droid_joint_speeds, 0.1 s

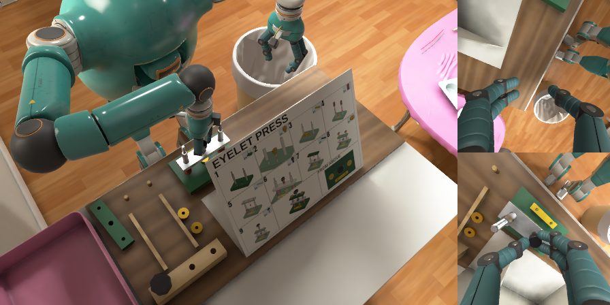R joints 128 55 -78 115 107 -87 -47, 417 -50 132, -3 1 -100, -71 70 3, 12, tips 0 -15 145, 12 14 146, -12 14 146. L joints 142 92 -84 129 -61 94 -90, 374 232 214, 0 0 -100, -93 -37 0, 46, tips 0 32 145, 12 -31 146, -12 -31 146. Torso joints 346. Base. Camera 834 -287 900, -40 31 -86, 60 80 1

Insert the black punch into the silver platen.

[-0.05, -0.01, -0.02, 0.02, -0.05, 0.03, 0.01, 1.00, 0.000, 0.000, 0.000, 0.000, 0.000, 0.000, 0.000, 0.000, 0.000, 0.00, 0.00, 0.00, 0.00, 0.00, 0.00, 0.00, 0.63, 0.000, 0.000, 0.000, 0.000, 0.000, 0.000, 0.000, 0.000, 0.000, 0.000, 0.000, 0.000, 0.00]
